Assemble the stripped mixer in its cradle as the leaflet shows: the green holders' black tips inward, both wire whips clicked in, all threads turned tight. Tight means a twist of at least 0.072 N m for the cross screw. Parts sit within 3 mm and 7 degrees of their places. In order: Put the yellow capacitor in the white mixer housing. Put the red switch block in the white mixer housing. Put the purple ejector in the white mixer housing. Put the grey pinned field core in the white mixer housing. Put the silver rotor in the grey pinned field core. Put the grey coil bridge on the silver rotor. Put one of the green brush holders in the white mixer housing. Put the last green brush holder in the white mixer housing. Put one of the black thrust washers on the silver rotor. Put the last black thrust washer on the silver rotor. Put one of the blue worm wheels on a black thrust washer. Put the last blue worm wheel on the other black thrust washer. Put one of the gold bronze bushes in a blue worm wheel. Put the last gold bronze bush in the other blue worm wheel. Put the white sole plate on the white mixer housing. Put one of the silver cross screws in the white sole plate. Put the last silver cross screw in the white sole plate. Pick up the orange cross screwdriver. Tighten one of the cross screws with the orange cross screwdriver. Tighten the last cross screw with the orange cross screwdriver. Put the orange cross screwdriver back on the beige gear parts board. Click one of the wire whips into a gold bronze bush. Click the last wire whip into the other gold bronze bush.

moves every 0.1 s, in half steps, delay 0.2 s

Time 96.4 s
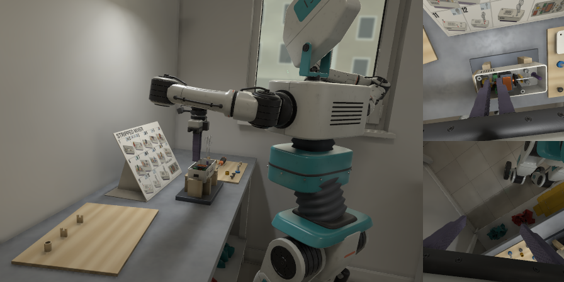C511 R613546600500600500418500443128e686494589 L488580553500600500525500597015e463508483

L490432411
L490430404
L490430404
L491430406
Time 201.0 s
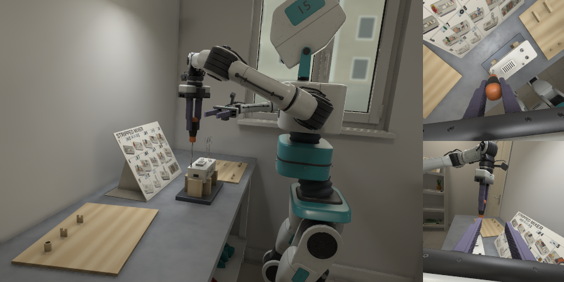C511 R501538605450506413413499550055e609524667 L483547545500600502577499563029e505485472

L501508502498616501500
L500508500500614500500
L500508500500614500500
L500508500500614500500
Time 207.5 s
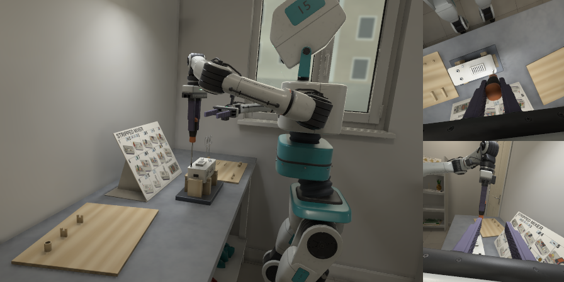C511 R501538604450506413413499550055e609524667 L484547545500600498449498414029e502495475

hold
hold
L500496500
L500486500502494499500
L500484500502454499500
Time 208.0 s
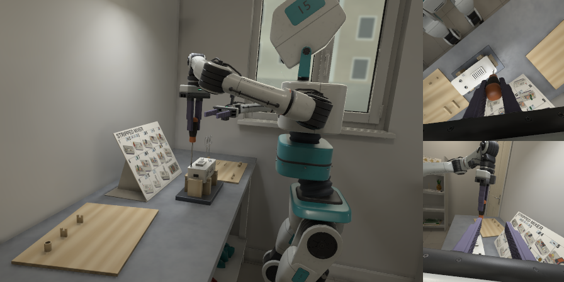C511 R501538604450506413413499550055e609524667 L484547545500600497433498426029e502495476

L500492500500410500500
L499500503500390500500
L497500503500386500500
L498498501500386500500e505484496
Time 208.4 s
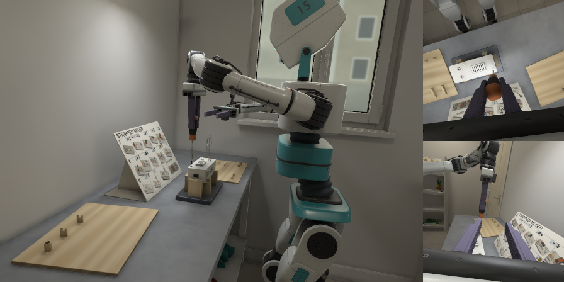C511 R501538604450506413413500550055e609524667 L484545545501600498473499404029e502494476

L498500501500386500500
L497500499500386500500
L497500499500386500500
L497498499500386500500
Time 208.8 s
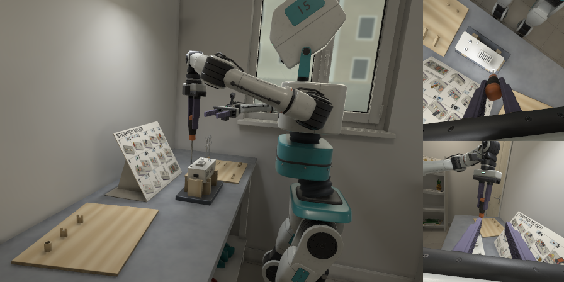C511 R501538605450506413413500550055e609524667 L483545546502600499556498417029e503491475

L497498499500386500500e507480489
L499500498502386499500
L499500498500384500500
L499500498500384500500
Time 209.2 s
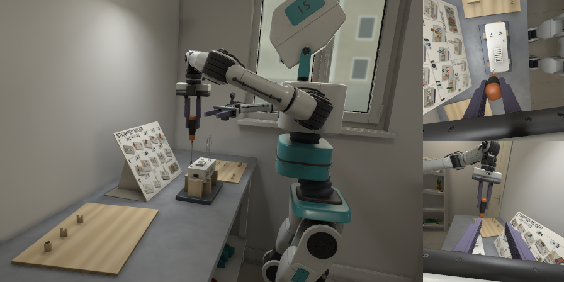C511 R501538605450506413413499550055e609524667 L483545545502600501599498489029e504488474

L499500498500386500500
L501498497500386500500
L501498497500386500500e513472500
L502498499498386501500
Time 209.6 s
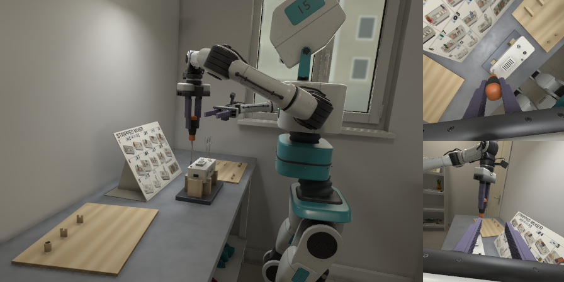C511 R501538605450506413413500550055e609524667 L483545545500600502572498569029e505484472

L504500499498386501500
L504500499500386500500
L501500497500386500500
L502498499500386500500
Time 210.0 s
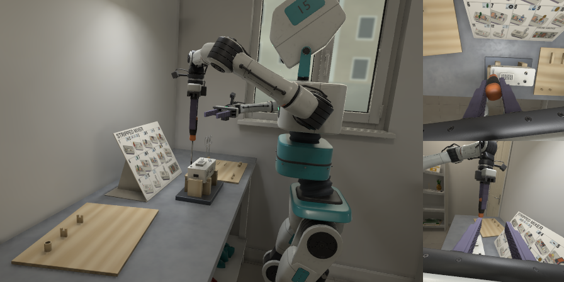C511 R501538605450506413413500550055e609524667 L483545545498600501494499600029e508479473

L503500501500394500500e517474513
L503510501500434500500
L500520500500484500500
L497516499500544500500
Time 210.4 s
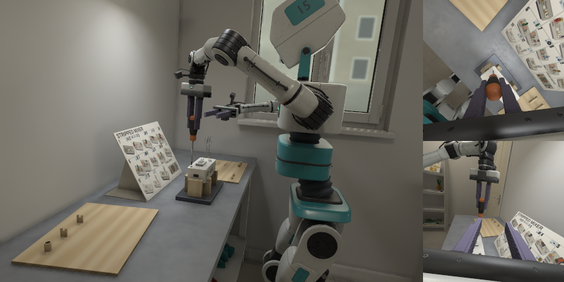C511 R501538605451506413413500550055e609524667 L484546545498600500425499566029e511474474

L499508498500592500500
L497508499500612500500
L497508499499616498500
L496508499500616500500
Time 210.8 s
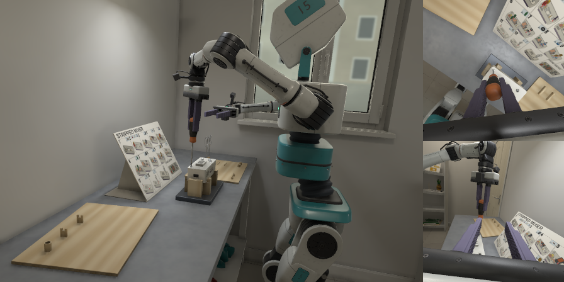C511 R501538605450506413413499550055e609524667 L484547545497600501457498590029e510476473

L497508499500616500500
L498508501500618500500e489522497
L496508501500618500500e491520499
L496508501500616500500
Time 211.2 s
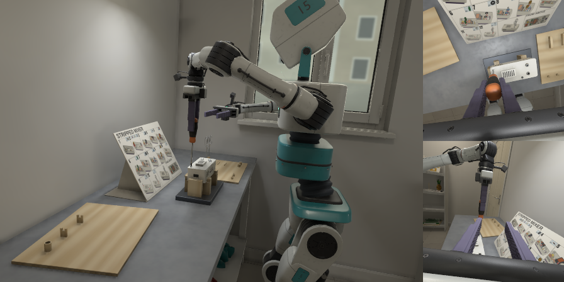C511 R501538604450506413413499550055e609524667 L483547545499600502541499591029e506482472

L499508503500616500500
L499508503500616500500
L501508502500616500500
L501508502500616500500
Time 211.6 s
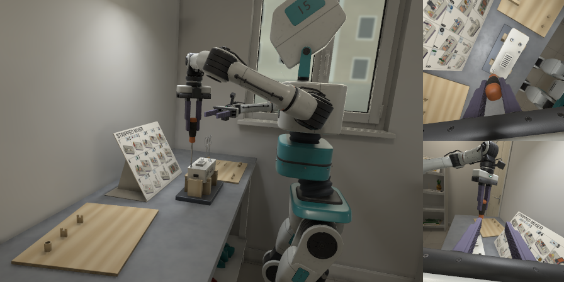C511 R501538604450506413413500550055e609524667 L483547545501600502593498537029e505486472

L501508502502618499500
L500508500502618499500e495514504
L501508502502616499500
L501508502500616500500
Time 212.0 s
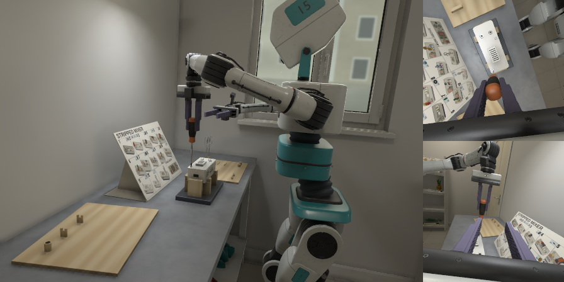C511 R501538604450506413413499550055e609524667 L483547546502600500583498444029e503490474

L503508501500616500500
L502508499502616499500
L502508499501616497500
L502508499501616497500
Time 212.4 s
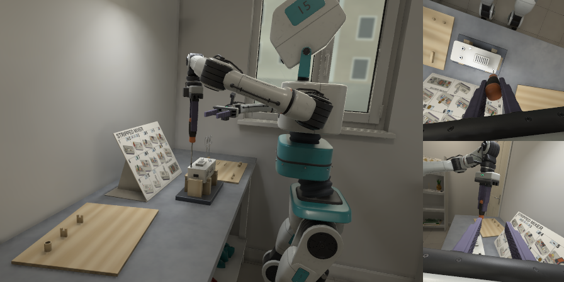C511 R501538605450506413413499550055e609524667 L484547546502600498521498402029e502493475

L502508499500610500500
L502508499499570498500
hold
hold
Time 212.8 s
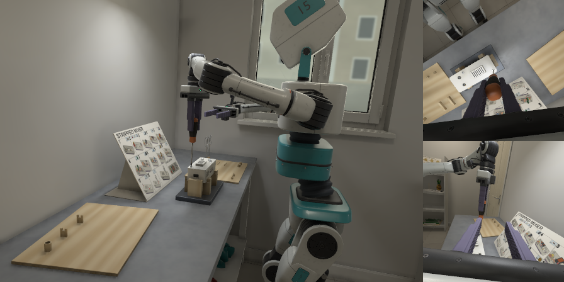C511 R501538604450506413413499550055e609524667 L484547545500600498436498423029e502495476

L500508500501502497500
hold
hold
L500496500
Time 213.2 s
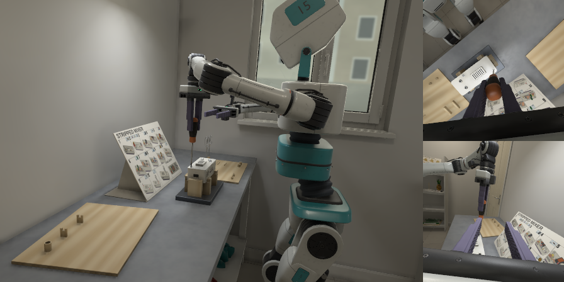C511 R501538604450506413413499550055e609524667 L484547545500600498433498426029e501496476

L497486499500492500500
L497484499500452500500e504482501
L498492501500410500500e504482501
L498498501500390500500e504486499
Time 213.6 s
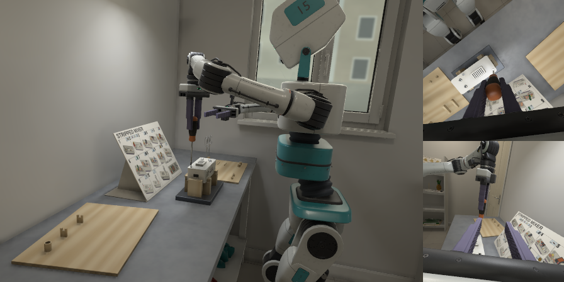C511 R501538605450506413413500550055e609524667 L483546545500600498438498421029e502495476

L498500501500386500500
L499500498500386500500
L499500498500386500500
L499500498500386500500
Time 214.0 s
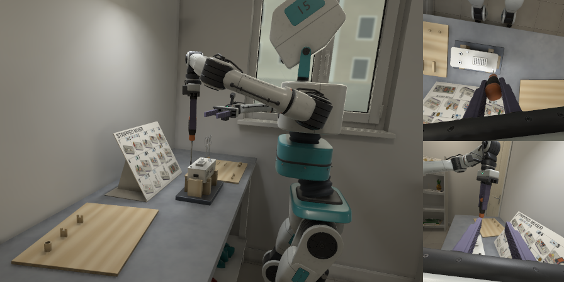C511 R501538605450506413413500550055e609524667 L483545545502600498516498401029e503492476

L500500500500386500500
L502498499500386500500e507480489
L500498500501386502500
L499500498500386500500
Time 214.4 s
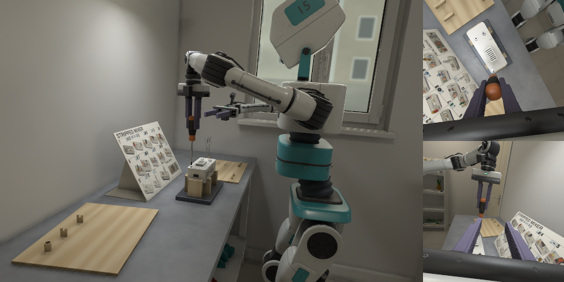C511 R501538605450506413413500550055e609524667 L483546545503600500586498448029e503490474

L501500497500386500500
L502500499500386500500
L500498500500386500500e510474499
L501498502500386500500
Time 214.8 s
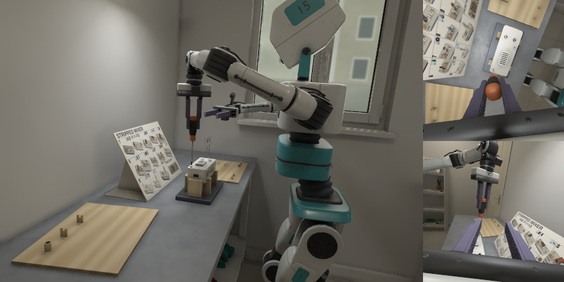C511 R501538605450506413413500550055e609524667 L483546545501600502595499532029e505486472

L503500501500386500500
L502500499500386500500
L500498500500384500500
L500498500498384501500
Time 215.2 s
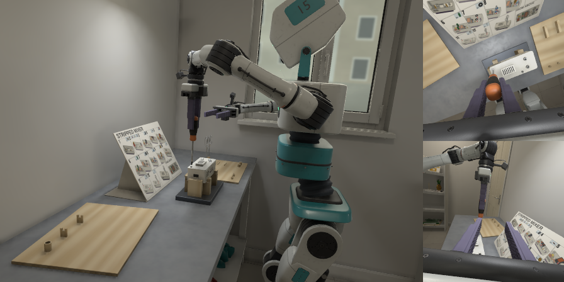C511 R501538605450506413413500550055e609524667 L484546545499600502537498593029e507481472

L501500502500386500500e517472513
L501500502500386500500
L500500500500394500500
L500510500500434500500
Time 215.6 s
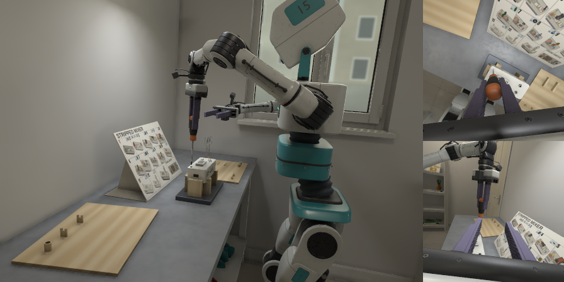C511 R501538605450506413413500550055e609524667 L483546545498600501452498588029e510475474

L500520500500486500500
L500516500500546500500
L499514498500592500500
L497514499500612500500
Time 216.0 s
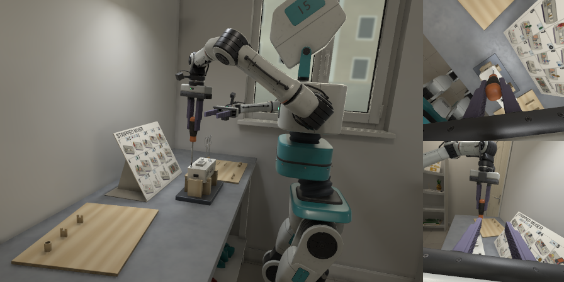C511 R501537604451506413413499550055e609524667 L484547545498600500426498568029e512473475

L497514499499616498500
L497514499500616500500e486526490
L497514499500616500500e488524489
L497514499500618500500e487528492
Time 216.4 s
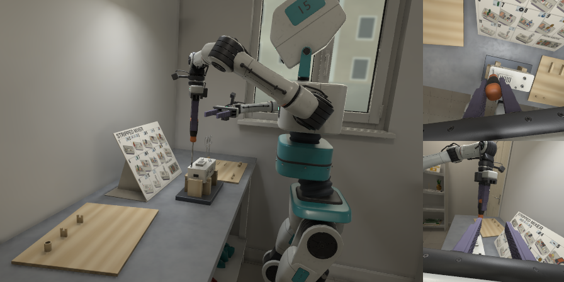C511 R501538604450506413413499550055e609524667 L484547545498600501499499600029e508478473

L497514499500618500500e485530492
L497514499502616499500e486528494
L496514499502616499500
L496514501500618500500
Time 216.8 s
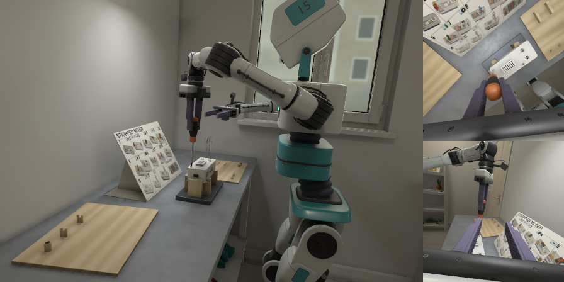C511 R501537605450506413413499550055e609524667 L484547545500600502576499565029e506483472

L498514501500618500500
L498514501500616500500
L498514501501616497500
L498514501501618497500
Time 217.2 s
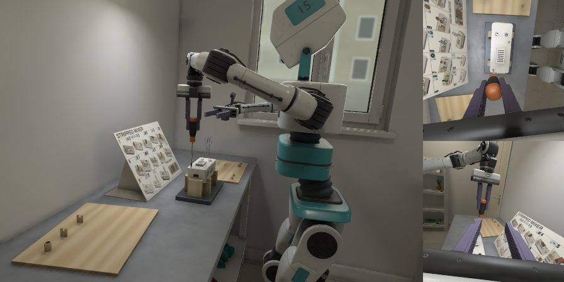C511 R501538605450506413413499550055e609524667 L483547545501600501599499484029e504487473

L500514500502618499500e494516502
L500514500500616500500
L501514502499616498500
L499514503499618498500
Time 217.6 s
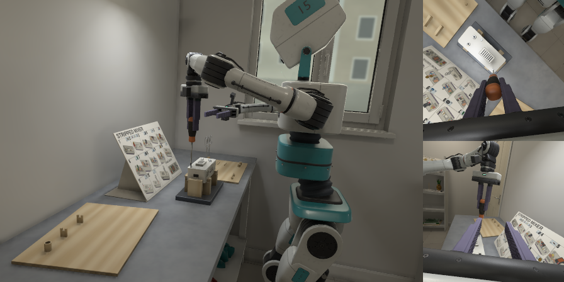C511 R501538604450506413413499550055e609524667 L483547545502600500552499414029e503491474

L500514500501618497500
L500514500501616497500
L500514500499608498500
L500514500499568498500
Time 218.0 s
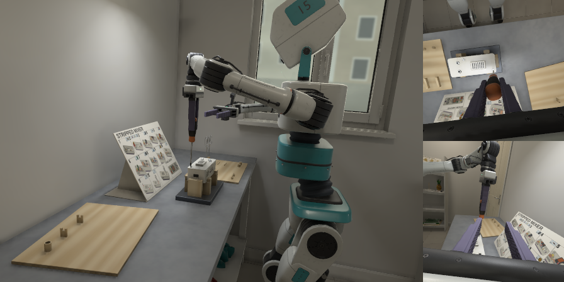C511 R501538604450506413413499550055e609524667 L483547545501600498468498405029e502493475

L500514500499526498500
hold
hold
L501498497
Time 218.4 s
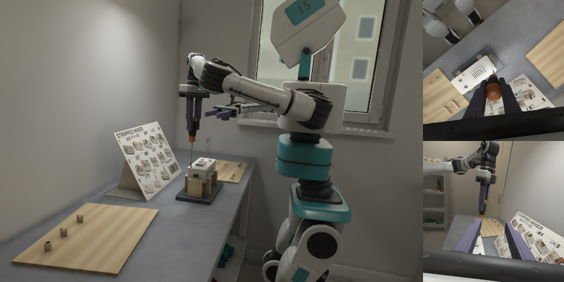C511 R501538604450506413413499550055e609524667 L483547546500600498433498426029e502495476

L503486497502494499500
L501484497502454499500e504482499
L502492499500410500500
L500498500498390501500
L498500501500386500500
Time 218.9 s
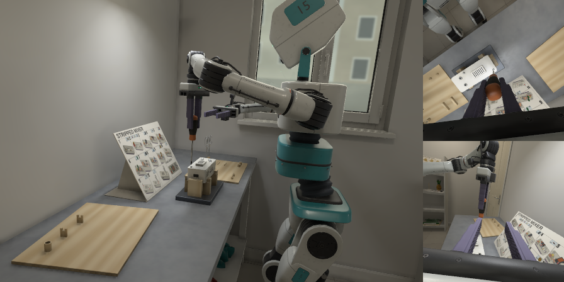C511 R501538604451506413413500550055e609524667 L484545545501600498445499417029e502493475

L498500501502386499500
L498500501500386500500
L498500501500386500500e505482496
L501498502500386500500
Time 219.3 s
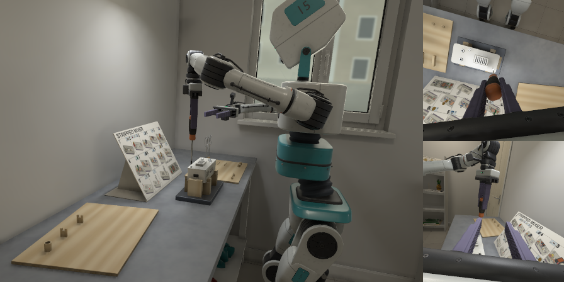C511 R501538605450506413413500550055e609524667 L484545545502600499526499403029e503491475

L500498500500384500500
L499500498500384500500
L497500499500386500500
L500500500500386500500e509478495
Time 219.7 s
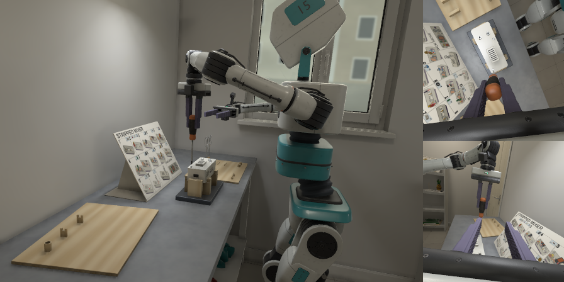C511 R501538605450506413413499550055e609524667 L483545545502600501591498458029e504488474

L500500500500386500500
L499498498500386500500
L499498498500386500500
L500500500500386500500
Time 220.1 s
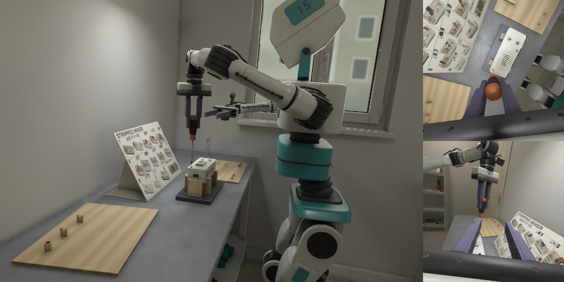C511 R501538605450506413413500550055e609524667 L483545545501600502591498542029e506484473

L500500500500386500500e514472504
L502500499500386500500
L502498499498386501500
L500500500498386501500
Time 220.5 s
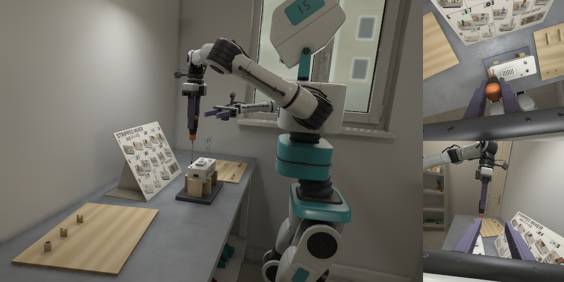C511 R501538605450506413413500550055e609524667 L483545545499600502526498596029e508479473

L500500500500386500500
L502502499500394500500
L501512497500434500500
L500524500500484500500
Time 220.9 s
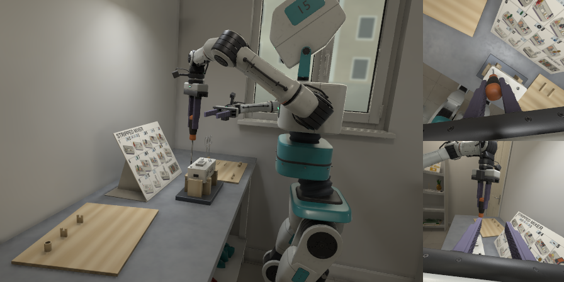C511 R501538605450506413413500550055e609524667 L483545545498600500443499582029e511474475

L498520501500544500500
L498508501500592500500e489518491
L498508501500612500500e488522487
L498508501502616499500e485526486
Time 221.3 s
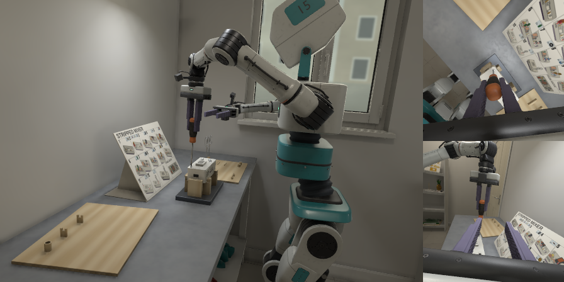C511 R501538604450506413413499550055e609524667 L483548545498600499432499573029e511474475

L498508501502616499500
L498508501502616499500
L498508501502616499500
L498508501502616499500
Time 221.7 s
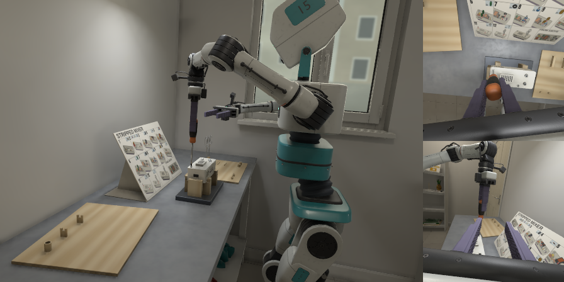C511 R501538604450506413413499550055e609524667 L483548545498600501510499599029e508478473

L501508502500616500500
L501508502500616500500
L501508502502616499500e492520501
L500508500501616497500
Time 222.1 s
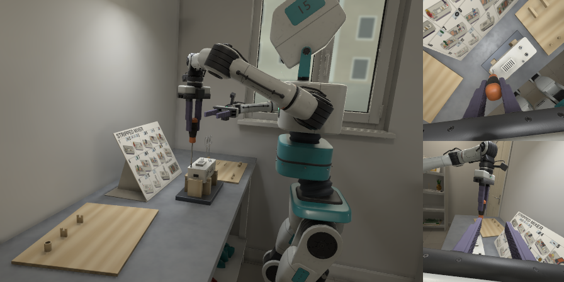C511 R501538604450506413413499550055e609524667 L483548545500600502582499557029e505484472

L500508500501618497500
L500508500499618498500
L502508499500616500500
L502508499500616500500
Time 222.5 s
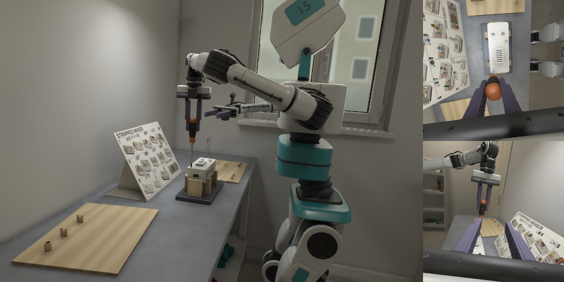C511 R501538604450506413413499550055e609524667 L483548545501600501596499473029e504488473

L502508499499616498500
L500508500499616498500e496512506
L499508498499616498500e497510503
L501508497499616498500
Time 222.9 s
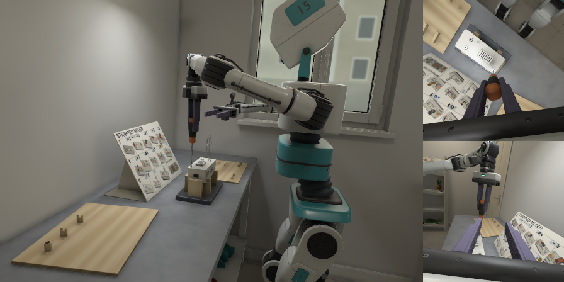C511 R501538604450506413413499550055e609524667 L484548545501600499542499409029e503492474

L501508497500616500500
L501508497500608500500
L499508498499568498500
L497508499499526498500
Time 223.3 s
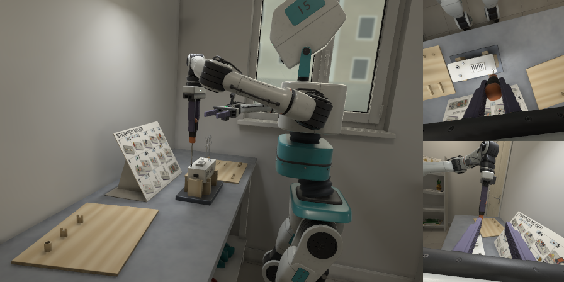C511 R501538605450506413413500550055e609524667 L484548545501600498468499405029e502494475

L500508500
hold
L500506500
L500496500
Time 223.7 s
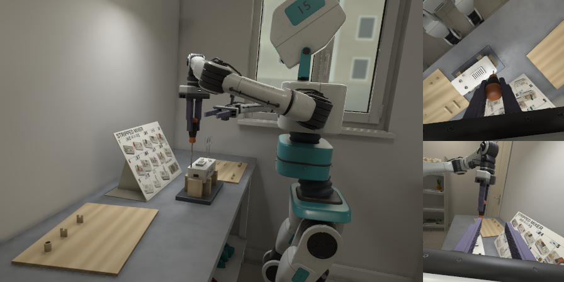C511 R501538605450506413413499550055e609524667 L484548545500600498433499426029e502495475

L500486500500492500500
L500484500500452500500
L500492500500410500500
L500498500500390500500e504484499
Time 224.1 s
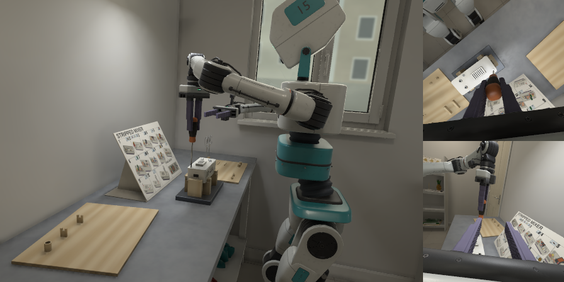C511 R501538605450506413413500550055e609524667 L484547545500600498434499425029e502494475

L499500503500386500500
L498500501500386500500
L500500500500386500500
L500500500500386500500e506484494
